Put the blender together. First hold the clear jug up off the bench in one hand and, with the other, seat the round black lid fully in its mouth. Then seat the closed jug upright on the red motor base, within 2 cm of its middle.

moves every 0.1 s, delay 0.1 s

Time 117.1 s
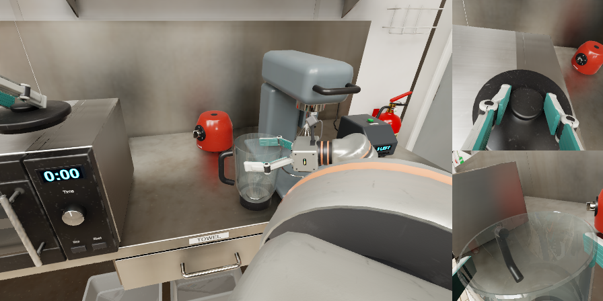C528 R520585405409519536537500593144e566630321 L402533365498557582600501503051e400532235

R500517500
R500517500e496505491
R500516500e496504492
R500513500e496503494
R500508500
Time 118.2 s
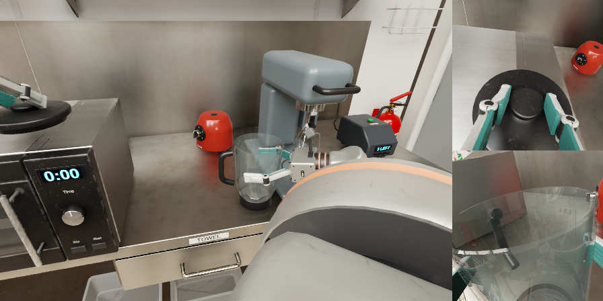C528 R520593405409520536537500593144e565631316 L402533365498557582600501502051e400532235

hold
hold
R501499500
R501495500
R501488500
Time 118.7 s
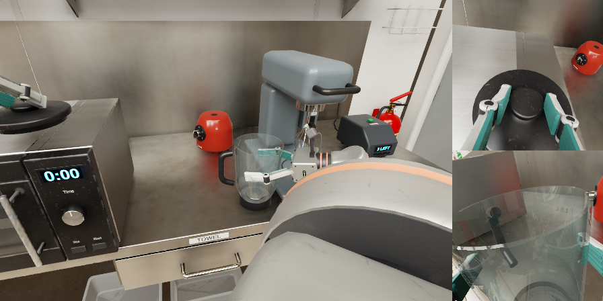C528 R521593405409520536537500593131e566631316 L402533365498557582600501503051e400532235

R500478500
R499471499
R500470499e502492518
R500475500
R500483500
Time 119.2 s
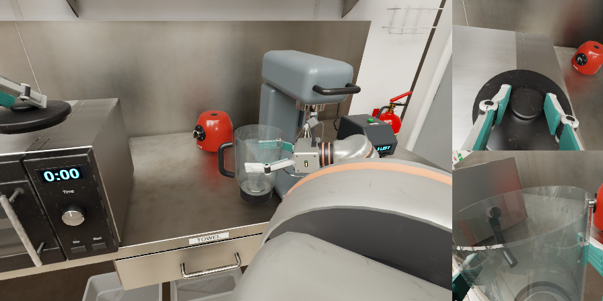C528 R521584405409521536537500593131e568629322 L402533365498557582600501502051e400532235

hold
R500495499
hold
hold
hold
R495498495500498501500 L501499499500501500500
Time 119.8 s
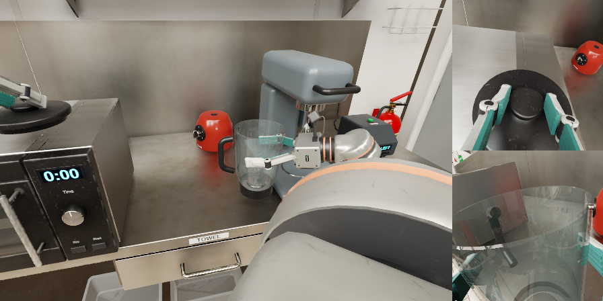C528 R521582405409520536537500593131e568628323 L402533365498557582600501503051e400532235

R488498491500497501500 L502499498500502500500
R479497484500495501500 L506499497500504500500
R472497478500493500500 L509500495500505500500
R463495471500490500500e489505499 L516500493500506500500
R457495465500488500500e486505500 L522500491500507500500
